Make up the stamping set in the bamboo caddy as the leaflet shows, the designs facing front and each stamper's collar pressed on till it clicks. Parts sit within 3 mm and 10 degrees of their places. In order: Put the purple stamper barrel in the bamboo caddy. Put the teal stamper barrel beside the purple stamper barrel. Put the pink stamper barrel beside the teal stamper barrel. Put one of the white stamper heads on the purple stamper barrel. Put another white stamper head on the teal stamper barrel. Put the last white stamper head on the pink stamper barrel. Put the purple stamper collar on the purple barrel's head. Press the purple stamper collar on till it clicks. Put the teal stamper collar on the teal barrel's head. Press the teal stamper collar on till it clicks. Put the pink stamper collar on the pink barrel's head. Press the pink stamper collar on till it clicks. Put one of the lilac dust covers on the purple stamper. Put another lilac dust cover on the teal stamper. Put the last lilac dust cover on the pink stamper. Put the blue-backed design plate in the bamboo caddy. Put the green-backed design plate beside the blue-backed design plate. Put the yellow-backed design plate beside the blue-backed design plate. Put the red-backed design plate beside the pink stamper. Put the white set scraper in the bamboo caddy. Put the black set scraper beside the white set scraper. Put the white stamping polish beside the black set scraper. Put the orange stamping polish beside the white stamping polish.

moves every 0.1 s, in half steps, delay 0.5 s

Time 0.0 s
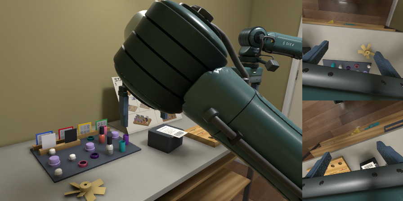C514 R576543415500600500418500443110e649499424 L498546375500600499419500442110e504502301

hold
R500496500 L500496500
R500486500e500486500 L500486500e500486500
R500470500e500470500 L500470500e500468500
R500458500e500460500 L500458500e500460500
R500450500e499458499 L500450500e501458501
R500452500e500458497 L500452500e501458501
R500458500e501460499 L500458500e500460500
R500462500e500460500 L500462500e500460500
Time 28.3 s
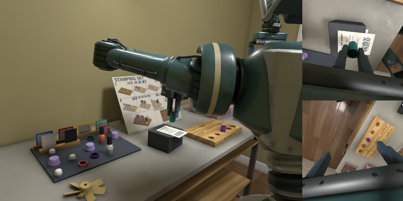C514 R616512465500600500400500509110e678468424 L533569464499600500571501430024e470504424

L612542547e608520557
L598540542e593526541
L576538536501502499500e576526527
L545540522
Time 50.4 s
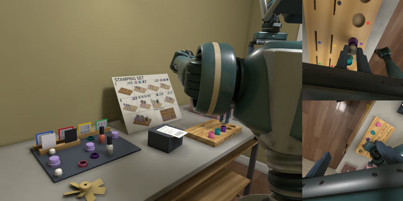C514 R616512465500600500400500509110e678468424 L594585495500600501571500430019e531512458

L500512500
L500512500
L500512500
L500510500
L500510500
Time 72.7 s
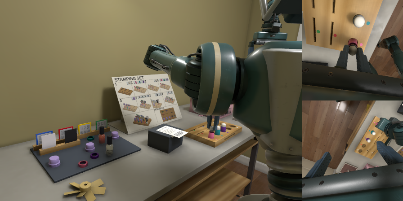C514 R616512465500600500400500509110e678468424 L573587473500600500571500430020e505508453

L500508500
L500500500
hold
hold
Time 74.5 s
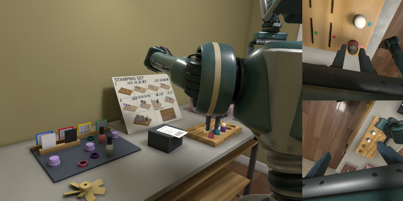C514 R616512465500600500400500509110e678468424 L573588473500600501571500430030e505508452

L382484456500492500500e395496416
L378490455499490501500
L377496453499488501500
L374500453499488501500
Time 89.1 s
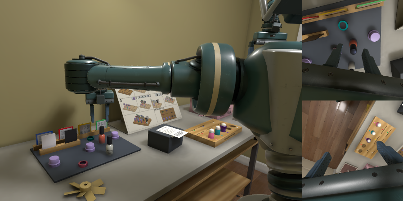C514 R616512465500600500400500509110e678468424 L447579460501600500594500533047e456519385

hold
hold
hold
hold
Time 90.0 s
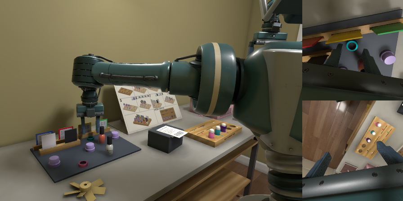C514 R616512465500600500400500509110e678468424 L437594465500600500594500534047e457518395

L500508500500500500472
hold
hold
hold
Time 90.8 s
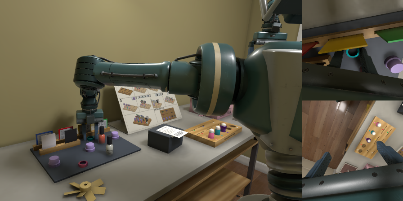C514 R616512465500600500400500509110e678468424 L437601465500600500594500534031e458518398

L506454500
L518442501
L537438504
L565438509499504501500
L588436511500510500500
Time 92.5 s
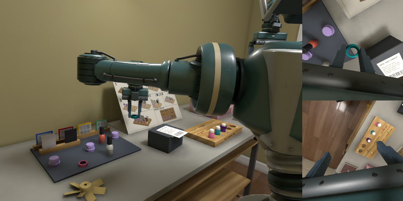C514 R616512465500600500400500509110e677468424 L492575472499600500600501498030e460514406

L628504515501536499500
L624506517500532500500
L627510517500532500500
L625512515501530499500
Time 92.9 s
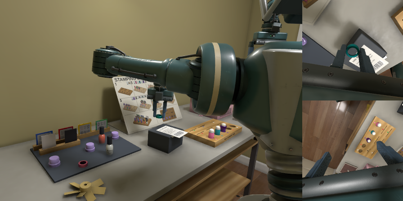C514 R616512465500600500400500509110e677468424 L519575476499600499595500470030e469511425

L625512515501526499500
L622512516501520499500
L601514515500512500500e589506537
L577518511499506499500e569506523
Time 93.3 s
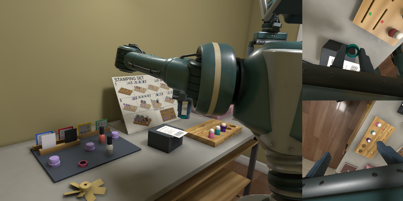C514 R616512465500600500400500509110e677468424 L548576479499600500584500445030e487509443

L548526507
L524532503501502499500
L510522501
hold
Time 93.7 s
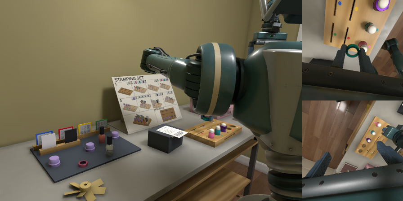C514 R616512465500600500400500509110e678468424 L575579483499600500572500431030e509511454

hold
hold
L499500501
L500504500
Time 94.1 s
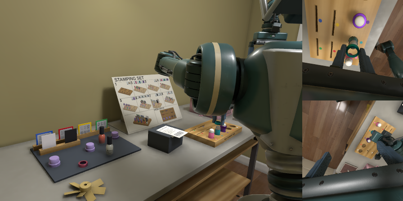C514 R616512465500600500400500509110e678468424 L584585484500600500571500429030e516514456

L500508500
L500510500
L500510500
L500512500
L500510500
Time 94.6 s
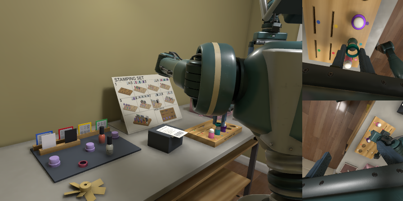C514 R616512465500600500400500509110e678468424 L584586484500600500571500429030e516514456

L500508500
L500506500
L500506500
L500508500
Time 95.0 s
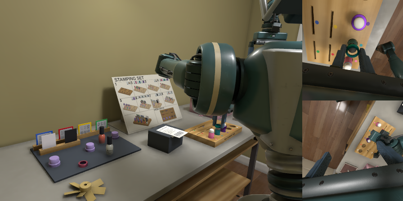C514 R616512465500600500400500509110e678468424 L584587484500600500571500429030e516515457

L500508500
L500510500
L500512500
L500512500
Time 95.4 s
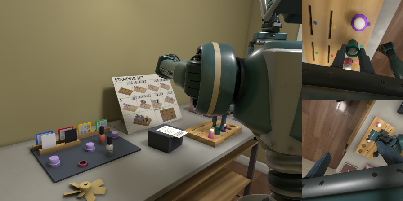C514 R616512465500600500400500509110e678468424 L584589484500600500571500429030e516516457

L500500500
hold
hold
hold
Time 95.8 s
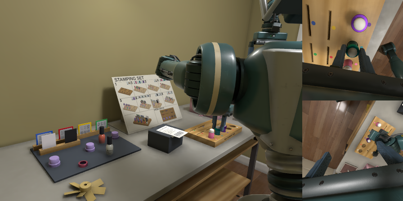C514 R616512465500600500400500509110e678468424 L584591484500600500571500429030e517517457

hold
hold
L499500501500500500510
L499500501500500500509
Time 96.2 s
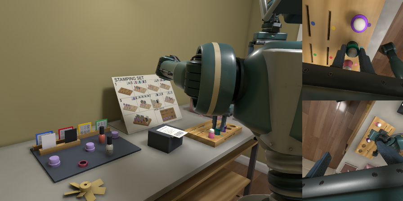C514 R616512465500600500400500509110e678468424 L584591484500600500571500429030e517517457

hold
hold
L500498500
L499488499
L500478497
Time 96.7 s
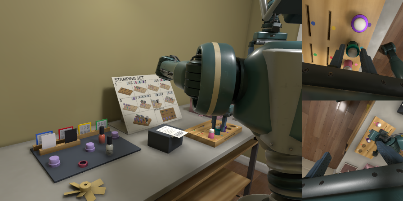C514 R616512465500600500400500509110e678468424 L584591484500600500571500429040e517517457

L501484499
hold
hold
L500500500500500500483
hold
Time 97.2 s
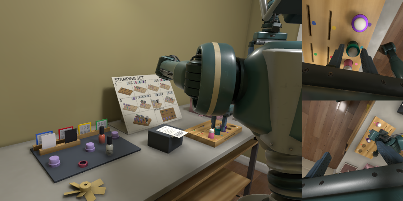C514 R616512465500600500400500509110e678468424 L584590484500600500571500429039e516516457

hold
hold
L500504500
L500512500
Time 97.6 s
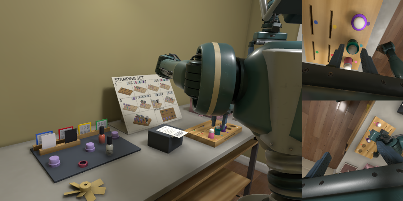C514 R616512465500600500400500509110e678468424 L584588484500600500571500429036e516516457

L499518499
L499518499
L497522497
L497526497
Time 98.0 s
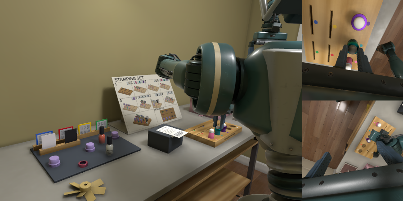C514 R616512465500600500400500509110e678468424 L584589484500600500571500429022e516516457

L497528497
hold
hold
L497502497
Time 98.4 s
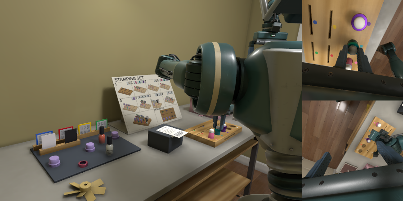C514 R616512464500600500400500509110e678468424 L584589484501600501571500429022e516516457

L494478495
L486458492
L473452485500500500524
L445468471
L418480459
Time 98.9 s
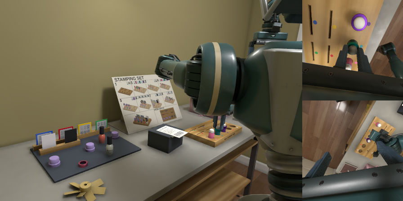C514 R616512465500600500400500509110e678468424 L584589484500600500571500429022e516516457

L396484450
L388484444
L383486440e393486425
L382488439
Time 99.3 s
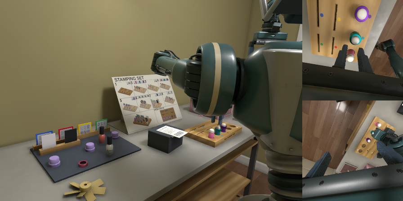C514 R616512465500600500400500509110e678468424 L577581480500600500571500429034e508512454

L383492440
L380498440500500503500
L379502439
L382502439
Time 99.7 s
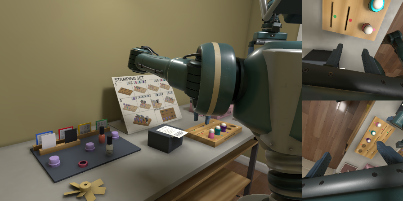C514 R616512465500600500400500509110e678468424 L553577468500600500571500429046e484509440

L380502440
L380504440
L380504440
L380504438e502534354
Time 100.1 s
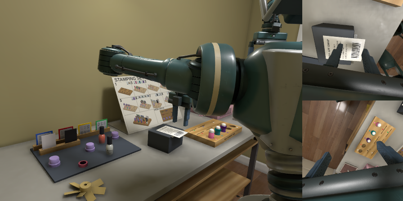C514 R616512465500600500400500509110e678468424 L528576455500600501571500429046e464512415

L380506438e517536365
L380506440
L385506442
L389510443e531510417
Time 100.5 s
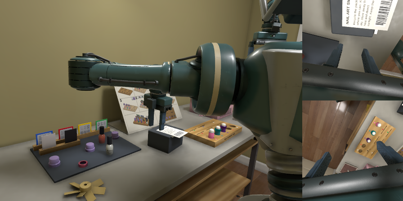C514 R616512465500600500400500509110e678468424 L502576441501600501571500429046e456519381

L398526448e528510441
L406544454e522504455
L411558455e519502465
L415564456e515506475
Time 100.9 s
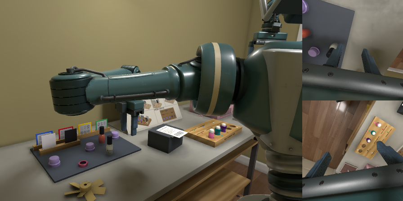C514 R616512465500600500400500509110e678468424 L477578428501600501571500429046e461525354

L435556464499500501500e508508488
L455540478e503506497
L478520491
hold
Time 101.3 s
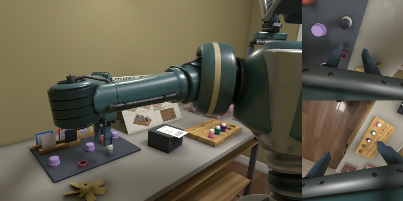C514 R616512465500600500400500509110e678468424 L455586417501600500571500429046e467526343

hold
hold
hold
L503520500
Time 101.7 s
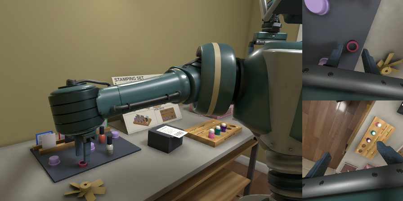C514 R616512465500600500400500509110e678468424 L445595412500600500571500429046e468528341

L504538501
L501530501
L500512500500500500473
hold
hold
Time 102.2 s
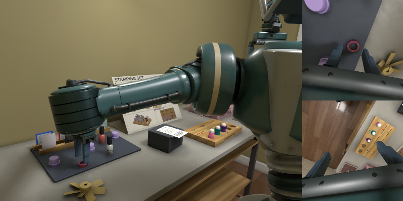C514 R616512465500600500400500509110e678468424 L445597412500600500571500429046e468528341

hold
hold
hold
hold
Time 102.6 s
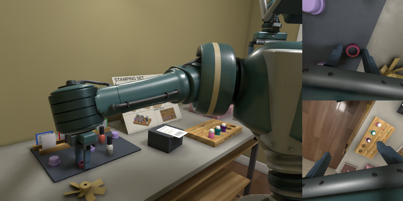C514 R616512465500600500400500509110e678468424 L446601412500600500571500429046e467528342

hold
L501498501
L506478503e503504497
L513456507
L533442517
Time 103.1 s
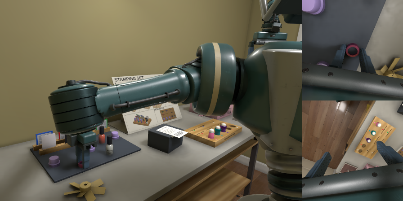C514 R616512465500600500400500509110e678468424 L446601412500600500571500429031e467528342

L555440526
L578434537e491496513
L589434542e484498529
L591446544e479498540
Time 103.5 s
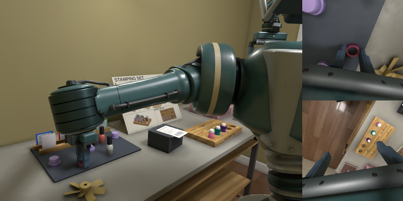C514 R616512465500600500400500509110e678468424 L446598412500600500571500429030e468528341

L591464544e475494550
L599480549e471494569
L611492554501500499500
L617496557
